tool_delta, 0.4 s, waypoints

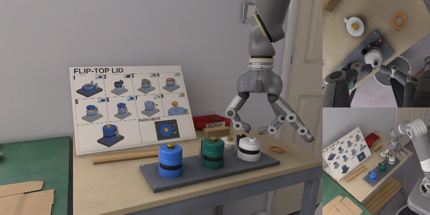R 263 209 603, 0 100 0, 91 0 -41, 17, tips 0 -22 158, 30 124 157, 0 19 160, -30 125 156. Base. Camera 303, 0 22 97, 100 0 0

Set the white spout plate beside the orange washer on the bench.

R499500518499499500499t500499500i500500501m500501500r500501500 B500500500
